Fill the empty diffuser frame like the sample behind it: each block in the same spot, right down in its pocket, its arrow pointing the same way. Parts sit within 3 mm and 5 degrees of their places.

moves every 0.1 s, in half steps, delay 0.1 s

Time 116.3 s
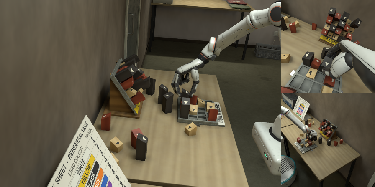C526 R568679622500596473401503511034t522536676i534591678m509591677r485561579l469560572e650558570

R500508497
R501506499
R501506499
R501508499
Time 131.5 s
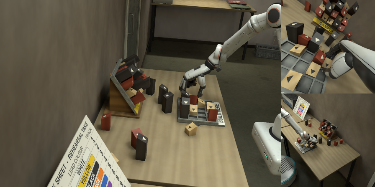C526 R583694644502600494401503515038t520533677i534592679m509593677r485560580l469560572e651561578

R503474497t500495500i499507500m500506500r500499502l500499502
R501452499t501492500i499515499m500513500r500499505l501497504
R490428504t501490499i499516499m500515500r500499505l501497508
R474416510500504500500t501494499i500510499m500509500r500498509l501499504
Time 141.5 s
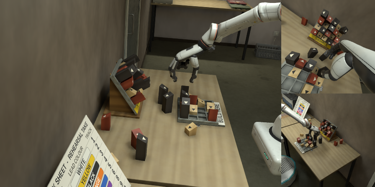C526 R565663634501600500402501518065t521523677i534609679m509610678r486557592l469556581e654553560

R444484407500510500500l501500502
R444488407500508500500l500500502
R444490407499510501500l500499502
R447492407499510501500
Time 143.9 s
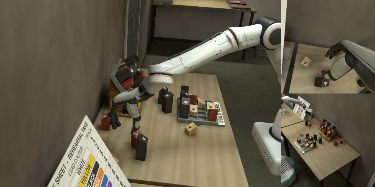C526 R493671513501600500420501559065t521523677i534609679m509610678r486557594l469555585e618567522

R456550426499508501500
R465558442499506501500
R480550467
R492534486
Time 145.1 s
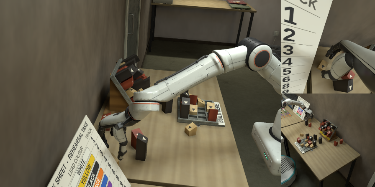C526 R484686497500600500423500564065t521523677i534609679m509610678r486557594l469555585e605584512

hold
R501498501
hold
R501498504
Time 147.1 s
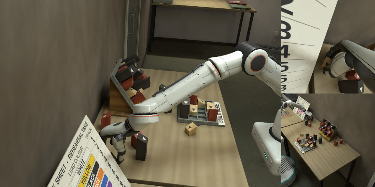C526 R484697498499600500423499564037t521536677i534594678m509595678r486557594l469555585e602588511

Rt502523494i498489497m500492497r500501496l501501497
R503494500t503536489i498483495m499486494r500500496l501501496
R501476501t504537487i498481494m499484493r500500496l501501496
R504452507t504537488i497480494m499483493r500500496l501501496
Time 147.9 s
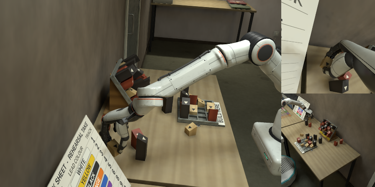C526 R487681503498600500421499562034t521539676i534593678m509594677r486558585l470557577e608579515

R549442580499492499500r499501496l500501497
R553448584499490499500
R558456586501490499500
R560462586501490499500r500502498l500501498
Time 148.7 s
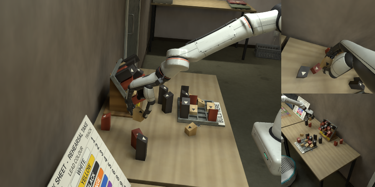C526 R510662539499600499413499549034t521539676i534593678m509594677r486560580l469560572e635556532

R573484579501490499500
R576486577500490497500
R579488577500488497500
R579490574500488500500
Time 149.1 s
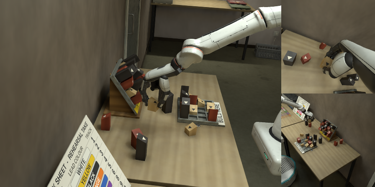C526 R526659556499600500409499541034t521539676i534593678m509594677r486560580l469560572e650550537

R584494573500490500500
R584496570500490497500
R582498565500490497500
R584500561500490497500
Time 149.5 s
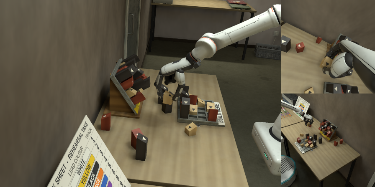C526 R543658572498600499406499534034t521539676i534593678m509594677r486560580l469560572e664548538

R587502561501488499500
R587504559501488499500
R587508556500488497500
R591510554500488497500
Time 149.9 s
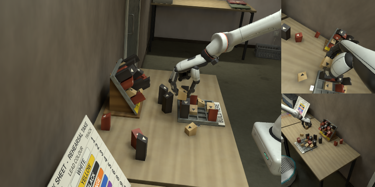C526 R562659585498600500403498526034t521539676i534593678m509594677r486560580l469560572e674547534

R596512553500490497500
R597514552500490497500
R597520549500488494500
R596524545500488494500
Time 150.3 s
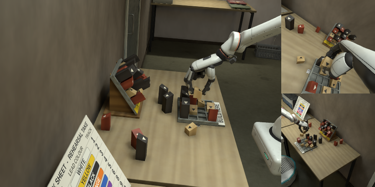C526 R582661597497600500402497518034t521539676i534593678m509594677r486560580l469560572e678548530

R592532540499490496500
R584538534499490496500
R560538524
R531532512499496496500
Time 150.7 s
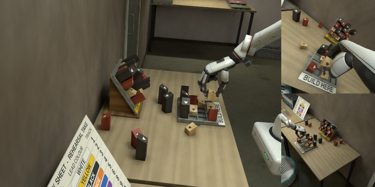C526 R601668606498600500401498511034t521539676i534593678m509594677r486560580l469560572e676547530

R513522505
hold
hold
R500498497501500499500
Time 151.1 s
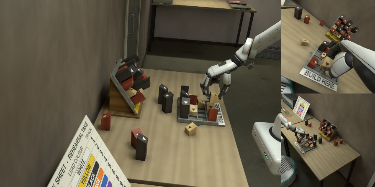C526 R603672607499600499400499510034t521539676i534593678m509594677r486560580l469560572e674547534

R501500499501500499500
R501512499
R500538500497502500500
R500562500496504501500
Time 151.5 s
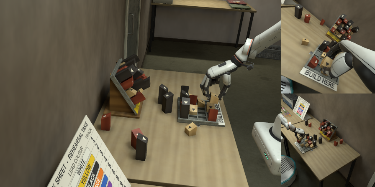C526 R604674607500600500400500510034t521539676i534593678m509594677r486560580l469560572e674547534

R501574501
R501566501
R500546500
R500526500
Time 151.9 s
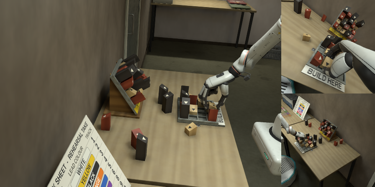C526 R604687607500600497401500511034t521539676i534593678m509594677r486560580l469560572e668548545

R501512499
R501508499
R500506500500500500500
R499504499
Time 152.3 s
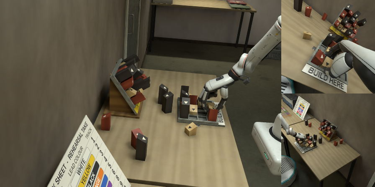C526 R604691607500600498401500511034t521539676i534593678m509594677r486560580l469560572e666549549

R500504500
R500506500
R500508500
hold
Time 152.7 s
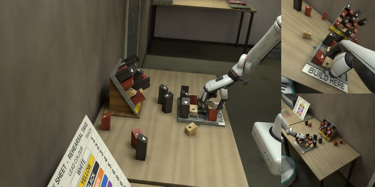C526 R603693607500600497401500511033t521539676i534593678m509594677r486560580l469560572e666549550

R501504499
R501506499
R501508499
R501508499
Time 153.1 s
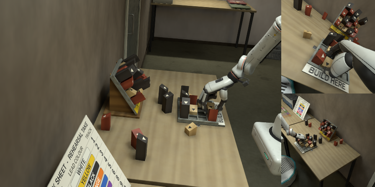C526 R603694607500600497401500511033t521539676i534593678m509594677r486560580l469560572e665549551

R500508500
R500510500
hold
hold
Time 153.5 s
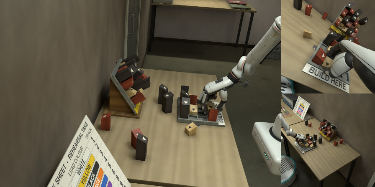C526 R603695607499600497401499511033t521538676i534593678m509594677r486560580l469560572e665549552

R500500500500500500500t502523494i499488497m500490497
R501502499t500504499i500498499m500498499
R501502499t500499500i500501500m500501500
Rt500499500i500501500m500501500
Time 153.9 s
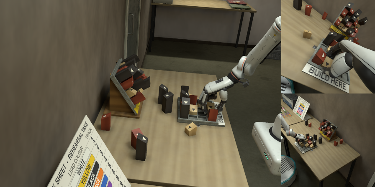C526 R603695607499600498401499511036t521537676i534594678m509595677r486560580l469560572e665549552

R501500499t500498500i500501500m500501500
R500494500t500498500i500502500m500502500
R500474500t500493500i499508500m500508500r500499502l501498503
R499452499t500489500i499514500m500514500r500499505l500498505
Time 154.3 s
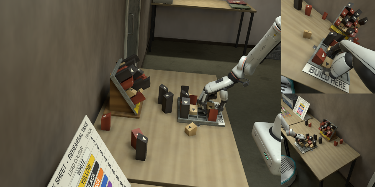C526 R604694607499600497401500511041t521535676i534597678m509597677r486560580l469560572e665549552

R495426494t500489500i500512500r500499505l501497508
R485408487501496499500m500506500r500498509
R463414472503492497500l500500504
R438430454504486499500r500499507l500500502
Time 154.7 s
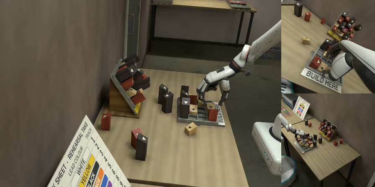C526 R601677605499600499400499510065t521523676i534610678m509610677r486557588l470556580e671547539

R422452442504484499500r500500503l500500502
R416466436506482500500r500500502l501499503
R413478433506482500500
R412484434506480503500
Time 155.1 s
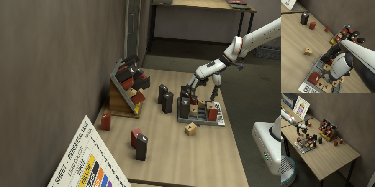C526 R585668593501600504400501498066t521523676i534610678m509610677r486557593l469556583e676547531

R412492432506480503500
R412494432507482505500
R412498432505482506500
R412500432505480506500
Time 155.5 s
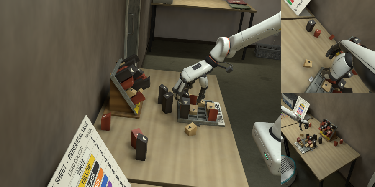C526 R566666578500599510401501484066t521523676i534610678m509610677r486557593l470556584e674547535

R412504432504480504500
R412504432505482506500
R412506432505482506500
R415508432505480506500
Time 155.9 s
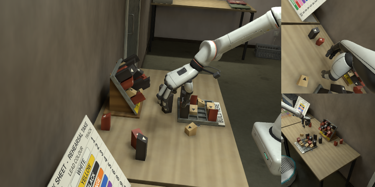C526 R546667564497599515405501470066t521523676i534610678m509610677r486557593l470556584e664548539

R413512433505480506500
R415514432505482506500
R415516432505482506500
R416516433504480507500
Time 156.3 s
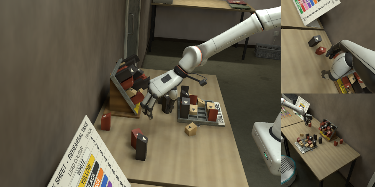C526 R528670549493598519410502457066t521523676i534610678m509610677r486557593l470556584e649551540

R417520437504482507500
R426522443504484507500
R448520458503488506500
R470516473500492506500
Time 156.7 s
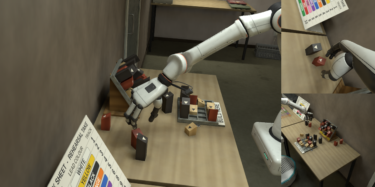C526 R511675536488597522416502446066t521523676i534610678m509610677r486557593l470556584e634556538

R489508488
R497502497
hold
hold
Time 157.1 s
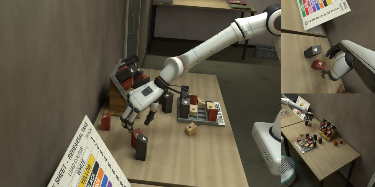C526 R508677534486597522417500444066t521523676i534610678m509610677r486557593l470556584e630558538

R500510500t500505500i500494500m500496501
R499522499
R500538500t500505500i500494500m500495500
R501542499t500504500i500494500m500494500
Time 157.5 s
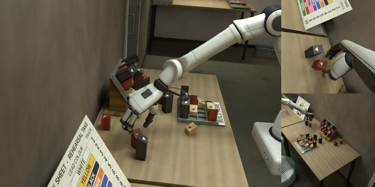C526 R508680534486597521417500444057t521527677i534605678m509607678r486557593l470556584e629559538

R503536500t500504500i500494500m500494500
R501522501t500504500i500494500m500495500
R501508501t500504500i500494500m500494500
Rt500504500i500494500m500494500
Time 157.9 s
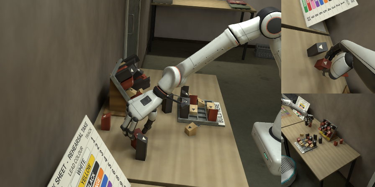C526 R508687534486597521417500444046t521531677i534597678m509600678r486557593l470556584e625561538

Rt500504500i500494500m500495500
Rt500504500i500494500m500494500
Rt500499500i500499500m500494500
Rt500501500i500497500m500499500
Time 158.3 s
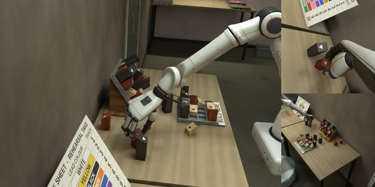C526 R508687534486597521417500444037t521534677i534592679m509593678r486557593l470556584e625561538

Rt501516497i499492498m500495498r500500498l500500499
Rt503531492i498486496m500489495r500500496l501500496
R503496500t504540487i497481493m499483492r500500496l501501496
R506484503r500500496l501501496
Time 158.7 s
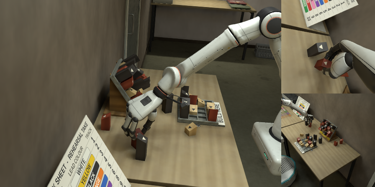C526 R508687534486597521417500444034t521536677i534591679m509592678r486557591l470556582e625561538

R511466509t504538488i497479493m499482493r500500496l501501497
R530452529500506500500m499482493r499500496l501501497
R552448550500512500500r499501496l500501497
R564448563500516500500t504539487r500501496l500501497
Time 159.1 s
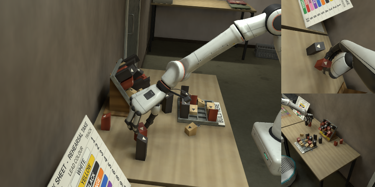C526 R512680538486597522415500447033t521536677i534590678m509591678r486557586l470557577e630558539

R568454568500516500500
R571458571501516499500r500501497l500501497
R574460571500516497500
R574462571500518497500r499502498l500501498
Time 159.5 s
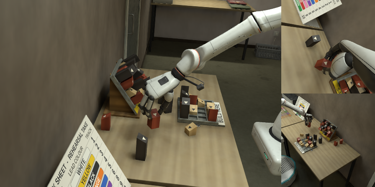C526 R525671551487596523410498456033t521536677i534590678m509591678r486558582l470558574e647551540

R575464572500518497500
R575468572502518496500
R575468575502518496500r500502499
R575470575503518497500
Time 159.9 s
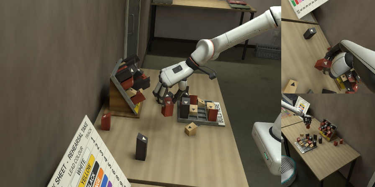C526 R542662568491597524405498469033t521536677i534590678m509591678r486559580l469559573e662548539

R575472575503518497500
R576474574500518497500
R575476575500518497500
R576478577502518496500
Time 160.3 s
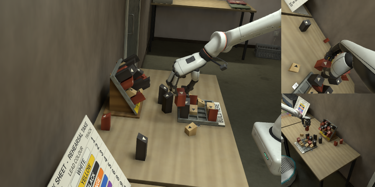C526 R558656584493597525402498482033t521536677i535590678m509591678r486561580l469559572e674547534

R576482577502518496500
R578486578502518496500
R578490578502518496500
R578498575502518496500
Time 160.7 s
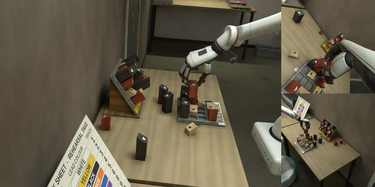C526 R574652601497597525400498495033t521536677i535590678m509591678r486561580l469559572e680548529

R575508575502520496500
R568528568502518496500
R554544556501514499500
R534546534503508497500
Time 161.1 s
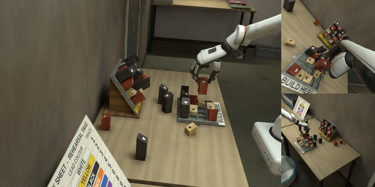C526 R590656616501597525400499507033t521536677i535590678m509591678r486561580l469559572e679548527

R518538516
R504520504t506539487i496479493
hold
hold
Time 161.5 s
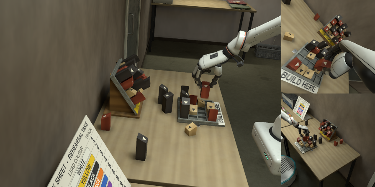C526 R593662620502597526400500510033t521536677i534590678m509591678r486561580l469559572e676547530

hold
hold
hold
hold
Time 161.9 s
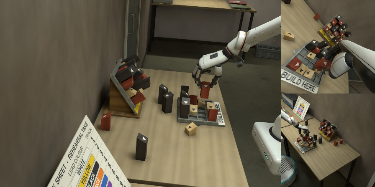C526 R593662620502596526400500510033t521536677i534590678m509591678r486561580l469559572e676547530

R500500497
hold
hold
hold
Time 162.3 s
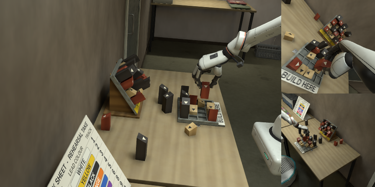C526 R593662619502596526400500510033t521536677i534590678m509591678r486561580l469559572e676547530

R499502501499502501500t503539487
R494508503494502503500
R494524503
R497544503
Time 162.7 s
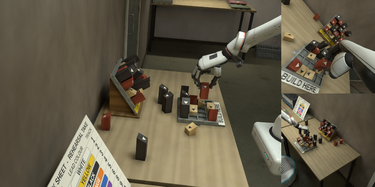C526 R592664620502597524401499511033t521536677i534590678m509591678r486561580l469559572e675547532

R500560500
R500566500
R500556500499500501500
R500538497
